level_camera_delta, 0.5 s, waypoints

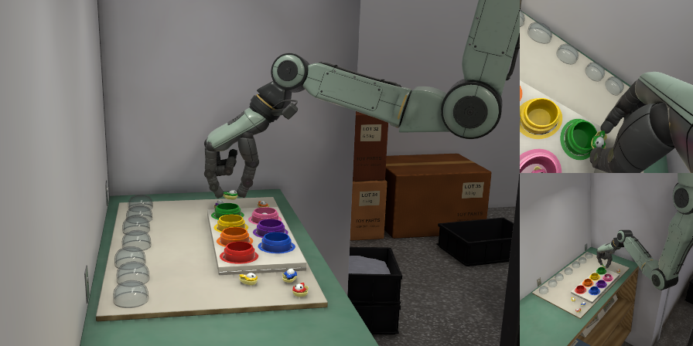R -59 391 1270, 0 100 0, -100 0 -5, 13, tips 20 33 148, 21 77 150, 8 53 86, -13 49 76. Base. Camera 464, 0 27 96, 100 -1 0

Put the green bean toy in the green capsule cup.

R498514480500503500487t500503499i500497499m500500501r500500500 B500500500
